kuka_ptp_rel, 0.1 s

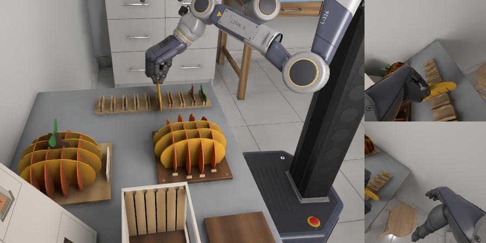R joints -47 41 46 110 -28 -98 -16, 501 -138 252, 0 0 -100, 100 0 0, 96, tips 15 -12 123, 21 106 124, 4 106 125, -13 107 122, -28 104 102. L joints 27 27 -68 92 -9 -78 56, 520 87 85, 7 1 -100, -98 -20 -7, 0, tips 15 -40 125, 16 -54 126, 7 -43 74, -10 -41 66, -21 -39 59. Torso joints 617. Base. Camera 530 898 539, -8 -80 -60, -100 8 3

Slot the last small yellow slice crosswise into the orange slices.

; hold
